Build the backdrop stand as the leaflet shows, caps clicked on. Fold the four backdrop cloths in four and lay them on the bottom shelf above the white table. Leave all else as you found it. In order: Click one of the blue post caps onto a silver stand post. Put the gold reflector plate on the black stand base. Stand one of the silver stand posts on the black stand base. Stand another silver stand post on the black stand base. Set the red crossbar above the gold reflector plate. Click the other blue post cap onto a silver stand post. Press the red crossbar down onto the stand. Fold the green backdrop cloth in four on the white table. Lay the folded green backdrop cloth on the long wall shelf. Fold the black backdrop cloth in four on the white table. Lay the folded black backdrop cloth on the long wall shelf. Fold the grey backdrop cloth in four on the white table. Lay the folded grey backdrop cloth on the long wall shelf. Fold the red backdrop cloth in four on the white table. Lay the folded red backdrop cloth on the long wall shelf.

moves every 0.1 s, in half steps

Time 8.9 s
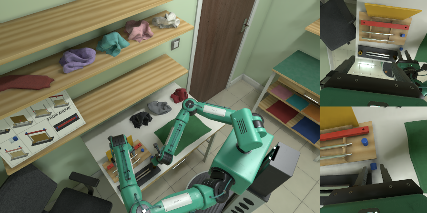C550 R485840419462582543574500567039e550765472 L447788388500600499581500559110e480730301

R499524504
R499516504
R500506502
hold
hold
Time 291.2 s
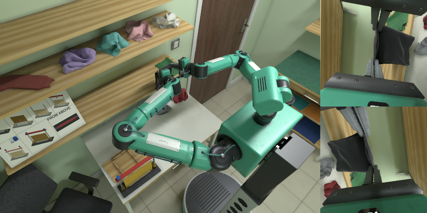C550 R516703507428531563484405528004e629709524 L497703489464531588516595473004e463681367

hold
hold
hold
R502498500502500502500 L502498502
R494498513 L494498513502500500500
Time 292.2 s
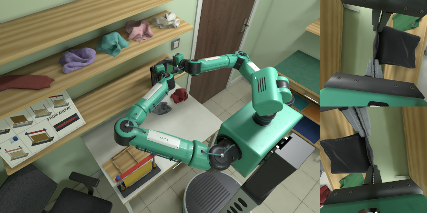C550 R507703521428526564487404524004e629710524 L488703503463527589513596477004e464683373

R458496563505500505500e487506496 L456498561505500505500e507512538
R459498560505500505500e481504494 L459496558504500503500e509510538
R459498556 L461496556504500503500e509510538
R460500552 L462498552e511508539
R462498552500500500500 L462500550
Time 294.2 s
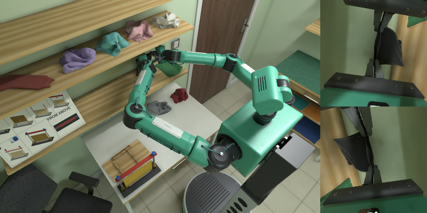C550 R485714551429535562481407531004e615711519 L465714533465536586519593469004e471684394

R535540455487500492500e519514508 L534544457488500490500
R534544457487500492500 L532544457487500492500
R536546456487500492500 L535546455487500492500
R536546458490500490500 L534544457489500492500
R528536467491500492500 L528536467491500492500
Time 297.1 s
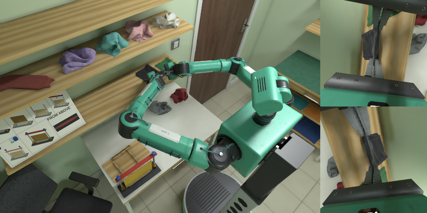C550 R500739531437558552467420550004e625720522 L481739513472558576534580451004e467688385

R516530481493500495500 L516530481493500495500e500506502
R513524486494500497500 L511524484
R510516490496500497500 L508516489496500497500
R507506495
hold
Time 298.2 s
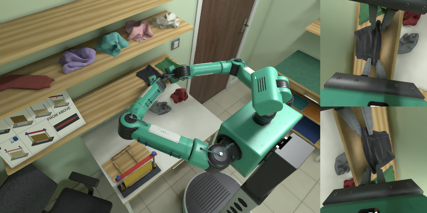C550 R503745527439563549464424554016e626722522 L484746509475563573537576447016e466690384

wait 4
L503498496
R507498493 L508498491
R513498484 L513496484
R521496475 L520494477
R526494468 L526494470
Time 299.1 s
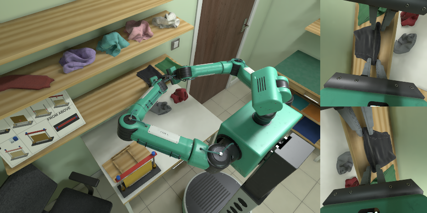C550 R506745524439563549464424553017e628723522 L487745506475563573537576447016e466690382

R528492467 L527494464
R531490465500500500505e511494504 L527492462500500500506
R542484461498500498500 L529486452496500497500
R553478457495500495507 L531478439495500495505e494482466
R561472454493500495500 L533474431495500495500e495476460
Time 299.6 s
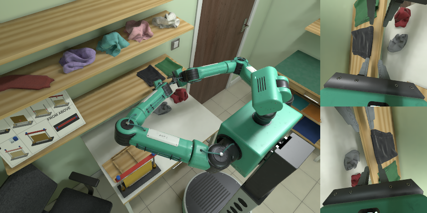C550 R516742514441565547462426555027e632721524 L494742493476565572538575445027e464688375

R561472454495500495503 L533474431494500497503
R550478460496500497500 L526478444494500497500
R535484474496500497500e512502502 L519484461494500497500
R519492487e502508498 L508492479
hold
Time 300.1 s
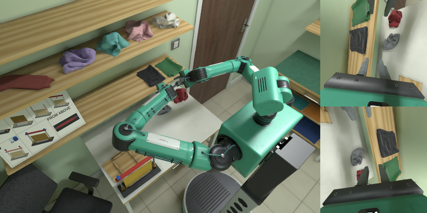C550 R526738507442568545460428557030e637721525 L499738482478568570540572443030e463683367

R502498498
hold
L504498499
hold
hold
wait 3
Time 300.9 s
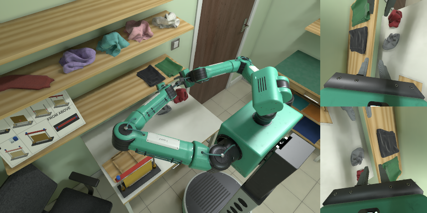C550 R526737507442568545460428557030e637721525 L499738482478568570540572442030e463683367

hold
R508502501493498505500e513520498 L506512499498500500500
R517506505488496510500e535540498 L511528498494498499503
R528512511481494515500e560560497 L516548499492496499500
R536516517476492520500e577570492 L520562502490496498500
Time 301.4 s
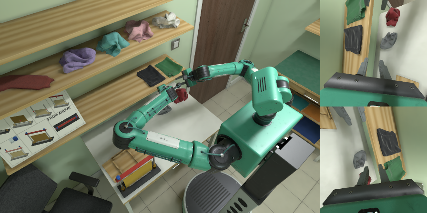C550 R529739508436568536464432563030e644728525 L501745482477571566541569440033e463685370

R540518517474492522500e587562489 L520570500489496496500
R540516517473492524500e592546488 L520568500487496496504
R538514515471492523500e592532488 L519568497488496498500
R536516513472490521500e588524486 L519570497488496498500
R536514515474490522500e584520483 L519568497488498498500
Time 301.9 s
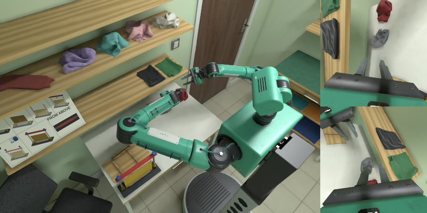C550 R538744512422561516470442576030e667739522 L505762483477578558545561435037e464692380

R536514515473492524500e581516480 L521566498488498498503
R537516511473492524500 L518570501488496498500
R535516506474490522500 L515570509488496498500
R531516499474490522500 L509576526488496498500e522536557
R527518495474492522500 L504578543488498498500
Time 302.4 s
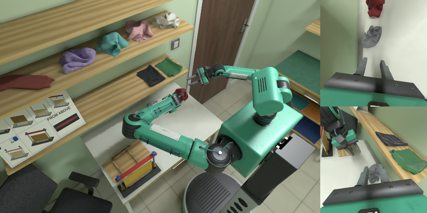C550 R548749515410543495474457587030e687742516 L509783487478585547549552430040e468700391

R526520491474492522500 L500580555488498498500
R527520487476492520500 L499580559488498498504
R526522482476490520500 L499582559490498498500e544550569
R526520482476490520500 L499580559490498498500e549546568
R525520484474492522500 L497580560490498498500
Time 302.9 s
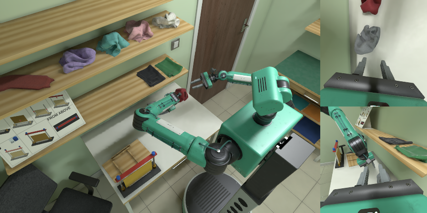C550 R555755513405524480474473593030e698748509 L509806503479591537551542425044e478712409

R523518484474492522500 L497580560490498498500
R523518484476492520500 L497580558490496498500
R521514484476492520500 L497576558490498498503
R519512485478492518500 L497566548494498499500
R515510486481494517503 L497556538e559548535
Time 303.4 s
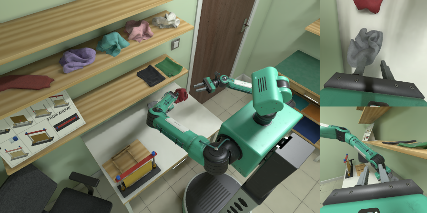C550 R561760510405502470470489595032e701765496 L509827517480594528554534423044e494728423

R511508486483494515500 L495546528
R507508485485494514500 L494540521502500502503
R506508487485494514500 L496542520
R506506489486496512503 L496540520
R506502491488496510500 L497532516
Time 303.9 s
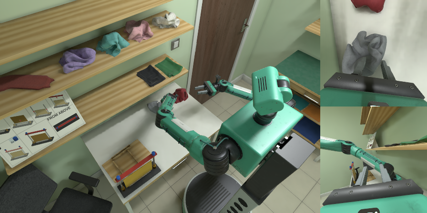C550 R563762508406487467467497594036e699775486 L508838523480594528554535423047e506739428

R504502491493498507500 L498522512
R501498494495498503500
hold
R499498496500500500500
L501498496500500500460
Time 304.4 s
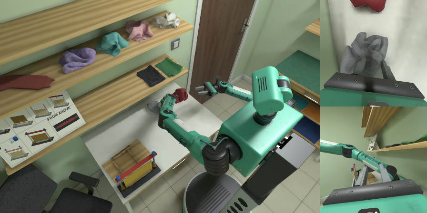C550 R563762507407483467466500594036e698777484 L507841525480594528554535423047e510742429

L501498496500500500460
L500498498500500500460
L500496498500500500490
L501496496500500498495
hold
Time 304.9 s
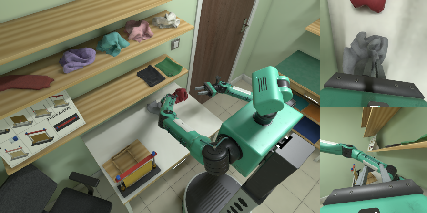C550 R563762507407483467466500594036e698778484 L507841525480594528554534423011e510742429

hold
hold
hold
hold
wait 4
R497498495 L499498496
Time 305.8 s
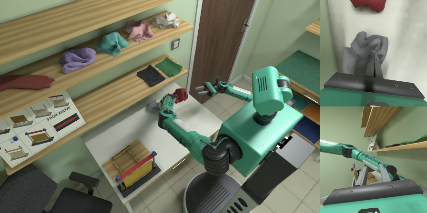C550 R563762507407483467466500594036e698778484 L507841525480594528554534423002e510742429

hold
hold
hold
L503488484
L505476472
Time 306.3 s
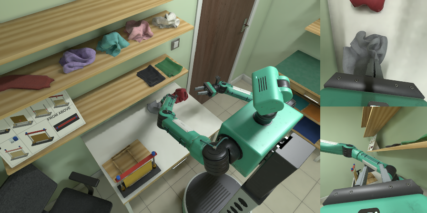C550 R563762507407483467466500594036e698778484 L507841524480594528554534423002e508741429

L508462459e448460482
L513454450
L514446448
L514446448
L514446448498500500500
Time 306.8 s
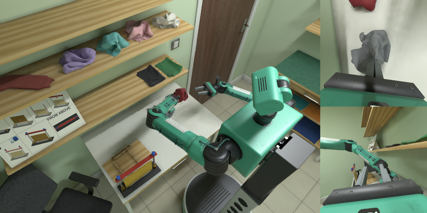C550 R563762507407483467466500594036e698778484 L510829513480594529554535423002e493729422

L514446446
L514440448498500500500e462452473
L514432448496500497500e464448473
L511422449e466444474
L511414449494500497500e467442470
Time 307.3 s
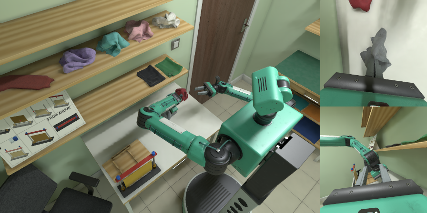C550 R563762507407483467466500594036e698778484 L514809499481594528554534423002e483716414

L509408449494500497500e469442468
L509406451494500497500e471440468
L509406451494498497500
L511404451493498495500
L511406451493500495500
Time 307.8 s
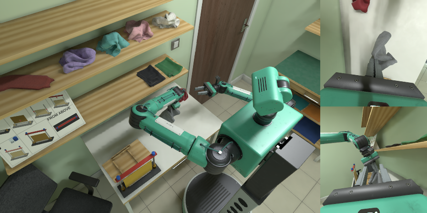C550 R563762507407483467466500594036e698778484 L516787488483596524555529422002e475700405

L511406451494500497500e482446464
L510404455494500497500e488442467
L509402463495500495500e493442470
L506400477495500495500
L504396489494500497500
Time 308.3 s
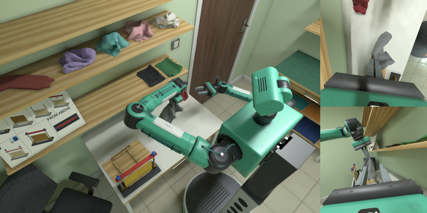C550 R563762506407483467466500594036e698778484 L519762478487597520555524420002e472686396

L505394493494500497500
L505394495494500497500
L503394494496498497500e510452490
L503396494496498497500e512450490
L505394495496500497500e514454492
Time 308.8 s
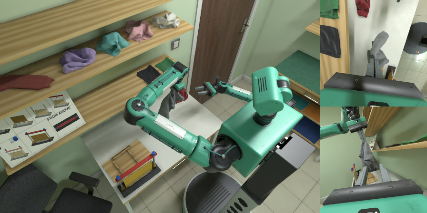C550 R563762506407483467466500594036e698778484 L519733477489598516556519420002e474673392

L505394495494500497500e515456495
L503396494496500497500e515458495
L503400494496500497500e517462497
L503416494496500497500e514470499
L503438494e512478502
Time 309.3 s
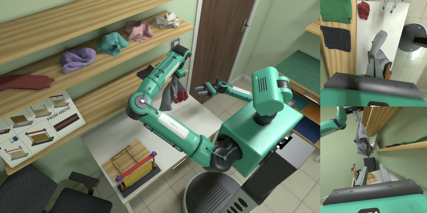C550 R563762506407483467466500594036e698778484 L520708476492599512556515419002e478662390

L501468496e506490501
hold
hold
hold
L501498496
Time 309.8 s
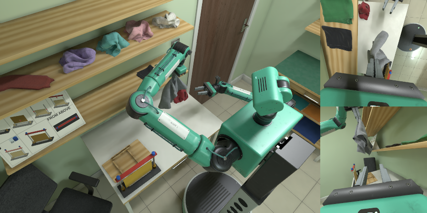C550 R563762507407483467466500594036e698778484 L520706476491599512556515419002e479661390

hold
hold
hold
hold
hold
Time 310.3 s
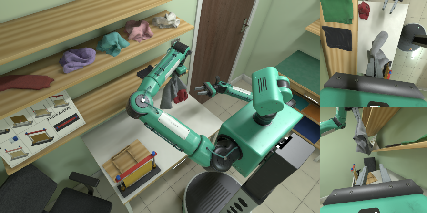C550 R563762506407483467466500594036e698778484 L520706476491599512556515419002e479661390

hold
hold
hold
hold
hold
hold
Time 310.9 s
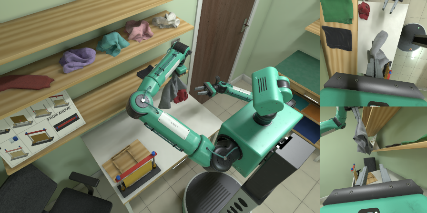C550 R563762506407483467466500594036e698778484 L520706476491599512556515419002e479661390

hold
hold
hold
hold
hold
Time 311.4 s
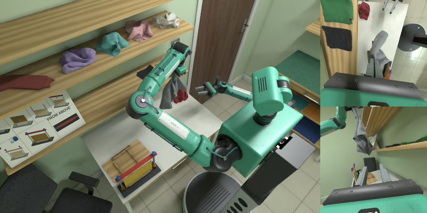C550 R563762506407483467466500594036e698778484 L520706476491599512556515419002e479661390

hold
L501498496498508500500
L503498494498516500500
L503498492500524500500
L504500491500532500500
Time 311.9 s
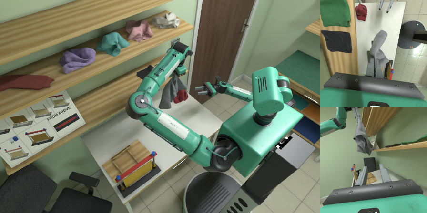C550 R563762507407483467466500594036e698778484 L520706476493599512548514413002e478662390

L506498489500536498500
L506498489500536498500e493510495
L506500489500536500500
L506498491500536500500
L506498491500536500500
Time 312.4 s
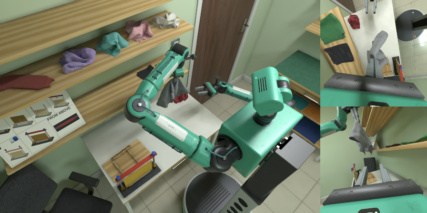C550 R563762506407483467466500594036e698778484 L522706474497599514520514403002e476665388

L506498491500536500500
L506500489500536500500
L506498489500536500500
L506498489500534500500e496508499
L506498489500534500500e496506499
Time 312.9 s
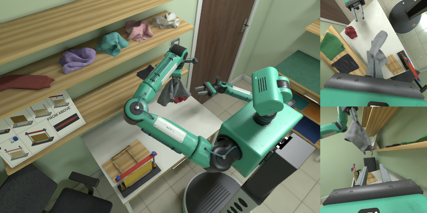C550 R563762506407483467466500594036e698778484 L523706472502599514488514402002e474668387

L506498489500536500500e496510501
L506498489500536500500e495514503
L506500489500536500500e495514503
L506500489500536500500e496512501
L506498489500536500500
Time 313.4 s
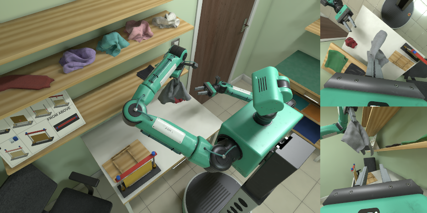C550 R563762507407483467466500594036e698778484 L525706470507599513455514412002e473671387

L506498489500536500500
L506498491500536500500
L506498489500536500500
L506498489500536500500
L504500489500534500500e499508504
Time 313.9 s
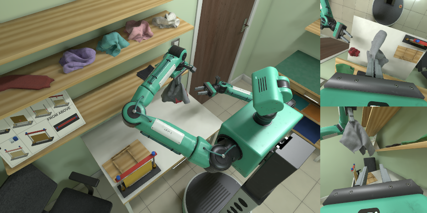C550 R563762506407483467466500594036e698778484 L526706468510599510429514431002e472674388

L504498491500528500500
L503498492500520500500
L503498494500512500500
hold
hold
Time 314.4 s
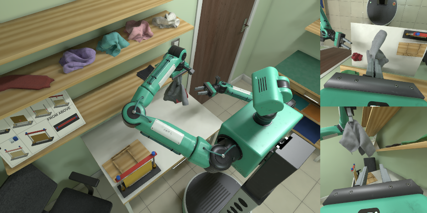C550 R563762506407483467466500594036e698778484 L527706467512599508419514444002e472675388

hold
hold
hold
hold
hold
